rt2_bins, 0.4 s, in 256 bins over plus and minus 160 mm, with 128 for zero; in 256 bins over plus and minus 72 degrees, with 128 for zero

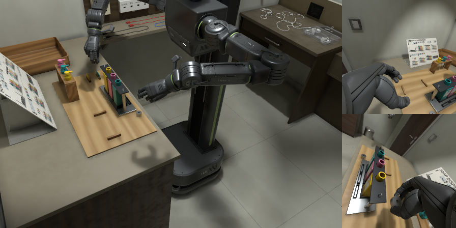R 493 -157 970, 1 0 -100, 61 79 1, 18, tips 12 22 104, 20 53 105, 5 52 105, -8 35 47, -18 35 43. L 440 293 1058, 0 -66 -75, -100 0 0, 42, tips 12 -12 104, 20 -67 105, 5 -66 105, -9 -34 55, -18 -33 50. Base. Camera 818 1045 1698, -41 -63 -66, -86 51 4

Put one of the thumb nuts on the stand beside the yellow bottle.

0 112 141 126 128 128 137 245 128 128 128 128 128 128 128 128 128 128 128 128 128 128 128 128 128 128 128 128 128 121 128 128 128 128 128 128 128 128 128 128 128 128 128 128 128 128 128 128
